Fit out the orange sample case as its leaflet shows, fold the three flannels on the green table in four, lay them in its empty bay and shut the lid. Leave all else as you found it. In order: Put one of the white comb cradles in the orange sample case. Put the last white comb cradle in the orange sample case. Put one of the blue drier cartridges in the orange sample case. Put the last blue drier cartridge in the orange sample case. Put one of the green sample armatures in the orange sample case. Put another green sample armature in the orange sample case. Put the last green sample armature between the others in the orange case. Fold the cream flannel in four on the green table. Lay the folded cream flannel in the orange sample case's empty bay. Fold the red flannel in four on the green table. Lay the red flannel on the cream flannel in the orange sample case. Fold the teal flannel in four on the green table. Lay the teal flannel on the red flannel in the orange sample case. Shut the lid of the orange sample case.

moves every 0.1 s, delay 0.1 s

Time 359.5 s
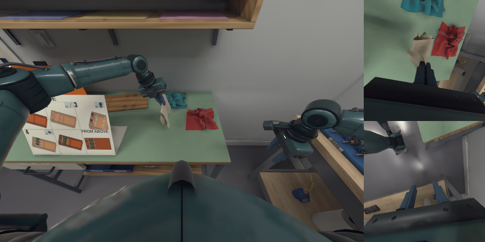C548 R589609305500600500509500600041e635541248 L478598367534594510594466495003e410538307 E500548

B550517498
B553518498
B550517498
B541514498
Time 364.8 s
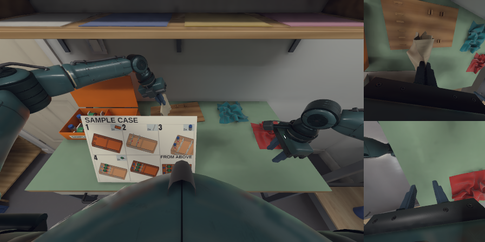C548 R589609305500600500509500600041e637541247 L478599367534594509594466495003e413538305 E500548

B500532500
B501530500
B500527500
B500525500
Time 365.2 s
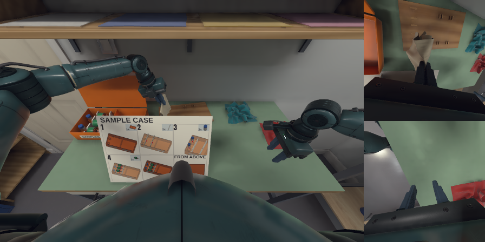C548 R589609305500600500509500600041e636541247 L478599367534594509594466495003e412538305 E500548

B500523501
B501520501
B500517500
B500515500
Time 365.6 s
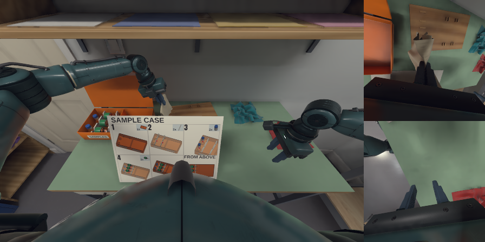C548 R589609305500600500509500600041e635541247 L478599367534594509594466495003e411538305 E500548

B500512500
B500509500
B500506500
hold
